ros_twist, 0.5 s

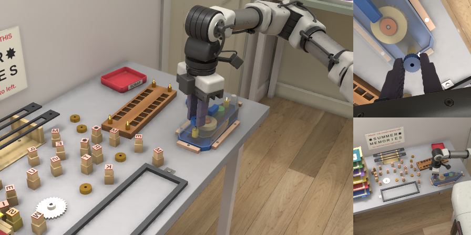R 575 211 73, 0 0 -100, -97 24 0, 23. Camera 60 888 602, 55 -65 -53, -74 -67 5

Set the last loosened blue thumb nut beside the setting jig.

twist: {linear: {x: -0.066, y: 0.098, z: 0.012}, angular: {x: 0.00, y: 0.02, z: -2.01}}
gripper: {position: 0.014}
